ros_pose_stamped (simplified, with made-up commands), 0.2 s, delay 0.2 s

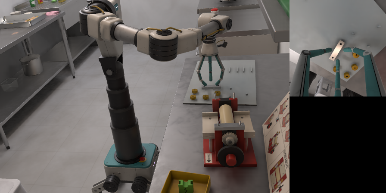R 507 -62 44, 0 0 -100, 7 -100 0, 46, tips 0 -30 199, 25 15 200, -25 15 200. Base. Camera 590 -1459 727, -26 85 -46, 97 22 -13
pose: {position: {x: 0.5066, y: -0.0617, z: 0.0436}, orientation: {x: 0.999, y: 0.033, z: 0.000, w: 0.000}}
gripper: {position: 0.0463}
thumb: {thumb_x: 0.0000, thumb_y: -0.0297, thumb_z: 0.1994}
index: {index_x: 0.0254, index_y: 0.0151, index_z: 0.1995}
middle: {middle_x: -0.0255, middle_y: 0.0149, middle_z: 0.1996}
base: {forward: 0.0000, left: 0.0000, turn_left: 0.000}

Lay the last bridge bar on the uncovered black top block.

pose: {position: {x: 0.5062, y: -0.0627, z: 0.0221}, orientation: {x: 0.999, y: 0.033, z: 0.000, w: 0.000}}
gripper: {position: 0.0466}
thumb: {thumb_x: 0.0000, thumb_y: -0.0296, thumb_z: 0.1994}
index: {index_x: 0.0257, index_y: 0.0152, index_z: 0.1996}
middle: {middle_x: -0.0257, middle_y: 0.0149, middle_z: 0.1996}
base: {forward: 0.0001, left: 0.0000, turn_left: 0.000}
